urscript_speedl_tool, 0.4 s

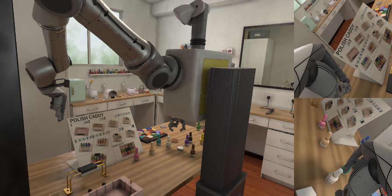R 216 461 1251, -2 100 -2, -99 -3 -10, 27, tips 15 21 123, 17 81 124, 7 47 80, -11 43 71. L -356 249 792, 0 100 3, 6 3 -100, 0, tips 17 -41 133, 20 -54 135, 7 -47 74, -11 -44 65. Base. Camera 579, 1 19 98, 100 -3 0

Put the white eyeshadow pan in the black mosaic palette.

speedl(in_tool([0.074, -0.057, 0.112, -0.01, -0.04, 1.01]), a=5) # right
rq_move(189) # right
set_thumb([0.000, 0.000, 0.000]) # right
set_index([0.000, 0.000, 0.000]) # right
set_middle([0.000, 0.000, 0.000]) # right
set_ring([0.000, 0.000, 0.000]) # right
speedl(in_tool([0.000, 0.000, 0.000, 0.00, 0.00, 0.00]), a=5) # left
rq_move(255) # left
set_thumb([0.000, 0.000, 0.000]) # left
set_index([0.000, 0.000, 0.000]) # left
set_middle([0.000, 0.000, 0.000]) # left
set_ring([0.000, 0.000, 0.000]) # left
set_base([0.000, 0.000, 0.000])
